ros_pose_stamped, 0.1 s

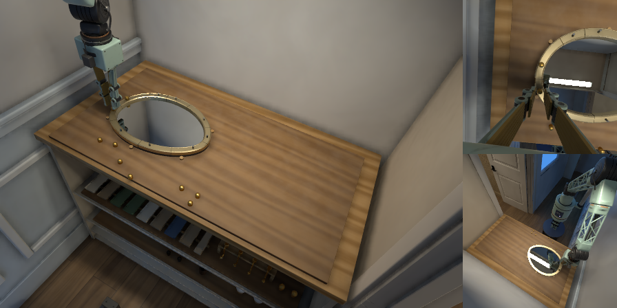R 794 295 83, 0 0 -100, -2 -100 0, 24. Base. Camera 168 -455 817, 63 25 -73, 47 -88 10
pose: {position: {x: 0.7943, y: 0.2946, z: 0.0825}, orientation: {x: 1.000, y: -0.012, z: 0.001, w: 0.000}}
gripper: {position: 0.0240}
base: {forward: 0.0000, left: 0.0000, turn_left: 0.000}

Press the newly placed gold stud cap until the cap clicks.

pose: {position: {x: 0.7948, y: 0.2944, z: 0.0828}, orientation: {x: 1.000, y: -0.012, z: 0.002, w: 0.000}}
gripper: {position: 0.0000}
base: {forward: -0.0001, left: -0.0001, turn_left: 0.000}
